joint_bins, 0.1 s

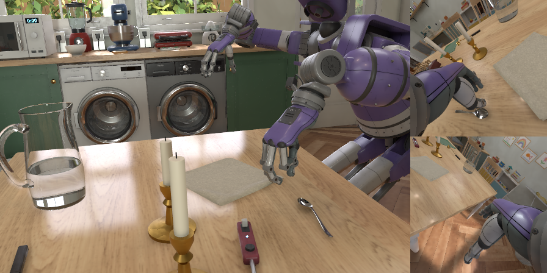R joints 135 58 -73 128 -99 80 -133, 480 -130 187, 0 0 -100, 91 42 0, 96, tips 15 -12 123, 21 106 124, 4 106 125, -13 107 122. L joints 55 80 -6 92 65 -73 27, 516 538 69, -7 -1 -100, -92 -39 6, 26, tips 14 -26 125, 24 -68 126, 6 -67 125, -10 -41 66. Torso joints 244. Camera 795 1202 375, -17 -94 -30, -98 19 -4

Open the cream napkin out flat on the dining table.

128 128 128 128 128 128 128 255 128 128 128 128 128 128 128 128 128 128 128 128 142 119 119 133 112 114 146 70 128 128 128 128 128 128 128 128 128 128 128 128 128
